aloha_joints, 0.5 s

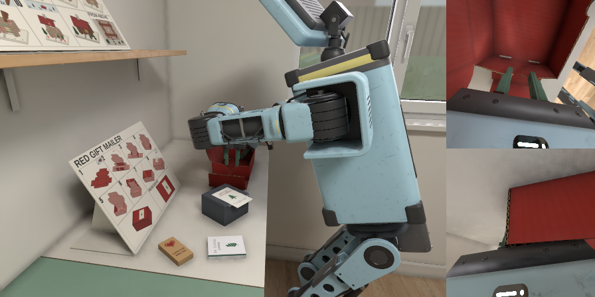R joints 92 61 -101 117 34 -53 60, 496 -275 27, 54 8 -84, -28 95 -10, 16. L joints 97 5 -89 88 -105 89 8, 437 -47 81, 1 0 -100, -97 -25 -1, 34. Torso joints 450. Base. Camera -61 934 535, 45 -82 -34, -87 -49 2
[1.688, 0.094, -1.561, 1.545, -1.830, 1.553, 0.137, 0.31, 1.602, 1.060, -1.771, 2.042, 0.595, -0.929, 1.040, 0.14, 0.450, 0.000, 0.000, 0.000]

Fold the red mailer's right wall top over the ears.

[1.687, 0.090, -1.562, 1.532, -1.829, 1.551, 0.130, 0.31, 1.560, 1.045, -1.776, 2.004, 0.536, -0.890, 1.071, 0.10, 0.448, 0.000, 0.000, 0.000]
